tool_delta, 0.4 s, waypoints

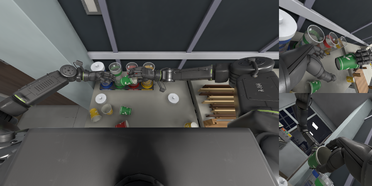R -33 425 302, -88 47 2, -47 -88 -9, 54, tips 13 8 104, 18 75 106, 3 74 106, -10 72 102, -23 72 92. L -165 447 314, 90 20 -38, -23 -53 -82, 63, tips 12 -1 105, 18 -77 105, 3 -77 105, -10 -78 102, -23 -79 90. Base. Head 0 63. Camera 647, 0 89 45, 100 0 0

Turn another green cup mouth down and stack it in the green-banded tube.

R492496505473498492485t500505500i500498500m500497500r500500500 L497492510499533480501t500500500i500500500m500500500r500501500l500500500 B500500500 E500499
